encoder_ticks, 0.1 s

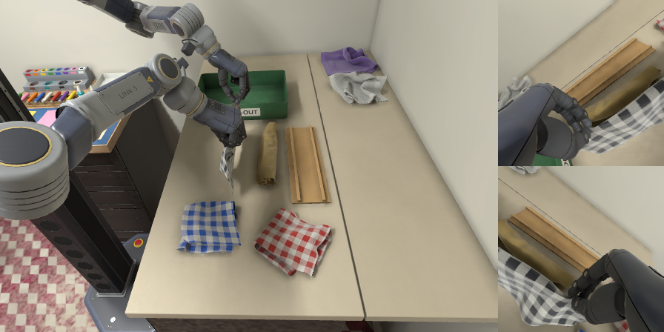R joints 34 69 -103 100 32 -64 78, 498 -48 160, -1 10 -99, 100 9 0, 0, tips 13 41 124, 24 50 126, 6 54 125, -10 43 56, -22 42 51. L joints 57 49 -90 104 31 -67 42, 499 145 161, -2 -11 -99, -99 11 0, 0, tips 16 -44 122, 23 -56 125, 6 -54 123, -10 -43 56, -22 -42 51. Torso joints 809. Base. Camera 602 -631 641, -8 71 -70, 100 4 -7
2431,2831,878,3189,2411,1317,2936,0,13,41,124,24,50,126,6,54,125,-10,43,56,-22,42,51,2694,2601,1024,3232,2397,1288,2526,0,16,-44,122,23,-56,125,6,-54,123,-10,-43,56,-22,-42,51,809,0,0,2048

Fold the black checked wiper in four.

2423,2836,890,3159,2428,1332,2915,0,17,57,117,21,42,122,5,47,121,-10,42,56,-21,41,51,2665,2610,1047,3199,2409,1298,2517,0,16,-54,118,22,-50,123,6,-50,122,-11,-42,56,-22,-42,51,809,0,0,2048
